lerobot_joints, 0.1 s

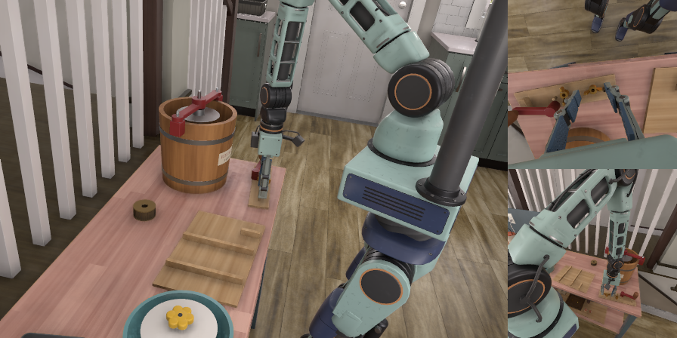R joints 5 48 -4 126 28 7 -68, 388 -55 43, 0 0 -100, -54 84 0, 56. Torso joints 440. Base. Camera -119 916 685, 43 -77 -47, -84 -54 11
{"j1.pos": 4.7, "j2.pos": 48.5, "j3.pos": -4.2, "j4.pos": 125.7, "j5.pos": 27.8, "j6.pos": 6.7, "j7.pos": -67.7, "grip.pos": 41, "t1.pos": 439.6, "forward.pos": 0.0, "left.pos": 0.0, "turn_left.pos": 0.0}

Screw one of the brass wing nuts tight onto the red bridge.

{"j1.pos": 5.6, "j2.pos": 48.5, "j3.pos": -3.7, "j4.pos": 125.6, "j5.pos": 27.6, "j6.pos": 6.9, "j7.pos": -68.1, "grip.pos": 21, "t1.pos": 439.6, "forward.pos": -0.1, "left.pos": 0.0, "turn_left.pos": 0.0}
